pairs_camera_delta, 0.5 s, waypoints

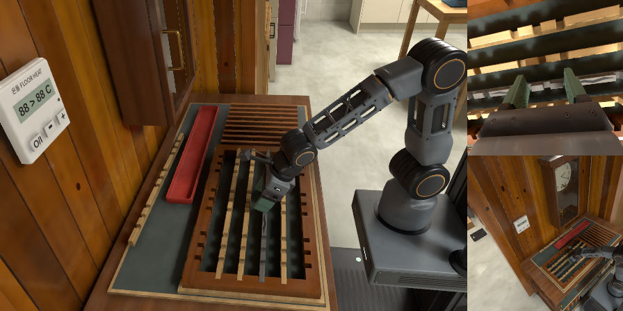R 78 113 923, -40 69 59, 11 -61 79, 62. Camera 1488, -3 -80 -61

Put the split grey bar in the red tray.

position x=+0 y=+6 z=+5
